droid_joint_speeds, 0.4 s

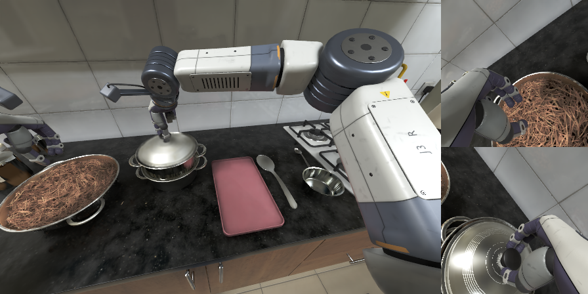R joints 122 9 -102 86 91 -64 58, 565 93 1045, 1 0 -100, 92 38 1, 29, tips 15 24 124, 24 67 125, 6 69 125, -10 43 56, -22 41 51. L joints 113 77 -84 113 81 -86 41, 500 371 1053, 0 0 -100, -100 -10 0, 27, tips 15 -26 125, 24 -67 125, 6 -68 125, -10 -40 66, -22 -39 60. Torso joints 574. Base. Head -10 37. Camera 136 -15 1299, 79 -14 -60, -17 -98 0

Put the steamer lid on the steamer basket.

[0.01, 0.00, -0.04, 0.02, 0.01, 0.04, 0.02, 0.85, 0.000, 0.000, 0.000, 0.000, 0.000, 0.000, 0.000, 0.000, 0.000, 0.000, 0.000, 0.000, 0.000, 0.000, 0.000, 0.00, -0.01, 0.00, 0.00, 0.00, 0.00, 0.00, 0.72, 0.000, 0.000, 0.000, 0.000, 0.000, 0.000, 0.000, 0.000, 0.000, 0.000, 0.000, 0.000, 0.000, 0.000, 0.000, -0.001, 0.000, 0.000, 0.000, 0.00, 0.00]
